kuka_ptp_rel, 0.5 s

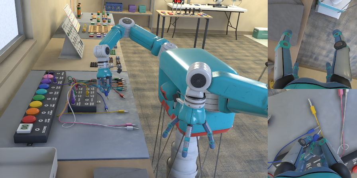R joints 101 74 -97 116 116 -64 34, 405 -223 885, -9 25 -96, 94 33 0, 7, tips 0 -8 127, -12 0 96, 0 13 122, 18 0 76. L joints 94 129 -68 131 -59 100 -94, 234 458 1025, 0 0 -100, -50 -86 0, 126, tips 0 73 123, 73 0 123, 0 -73 123, -73 0 123. Torso joints 341. Base. Camera 577 1105 1506, -22 -89 -41, -98 21 6

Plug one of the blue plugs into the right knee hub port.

R: PTP_REL {A1 9.33, A2 -12.40, A3 -2.59, A4 -5.54, A5 -8.27, A6 -12.98, A7 5.39}
R: GRIP(0.0)
L: PTP_REL {A1 0.04, A2 -0.05, A3 0.10, A4 0.01, A5 0.06, A6 0.08, A7 0.11}
